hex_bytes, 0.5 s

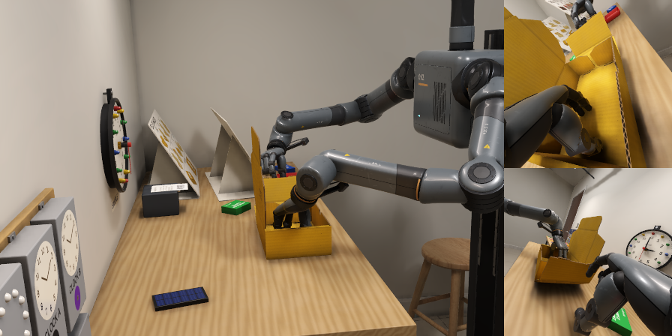R 55 442 1673, 5 81 -59, -47 -50 -73, 40, tips 17 8 117, 27 84 118, 6 44 75, -13 40 66. L 83 512 1330, -1 100 -1, 56 0 -83, 56, tips 17 -11 124, 27 -83 125, 6 -83 124, -13 -40 67. Base. Camera 1331, -1 23 97, 100 5 0

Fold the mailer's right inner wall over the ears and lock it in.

7AF77A81D77486A81095D8008008008008008008008008008008008008008008008008008006537F58137FA800800800800800800800800800800800800
